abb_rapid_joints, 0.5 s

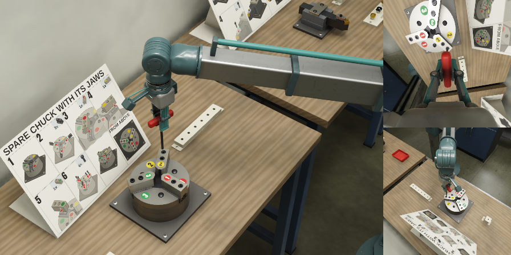R joints 55 98 201 201 0 -98 139, 540 -700 250, 0 0 -100, -23 -97 0, 14. Torso joints 687. Base. Camera 1376 56 1390, -55 -43 -72, -61 79 -1
MoveAbsJ [55.0,98.0,201.5,201.5,0.0,-98.0,138.5], vmax, fine, tool0;
g_MoveTo 13.7;
Set_torso [686.9];
Set_base [0.0,0.0,0.0];

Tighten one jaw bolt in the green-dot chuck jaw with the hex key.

MoveAbsJ [53.6,98.4,207.9,207.9,0.0,-98.4,64.8], vmax, fine, tool0;
g_MoveTo 0.0;
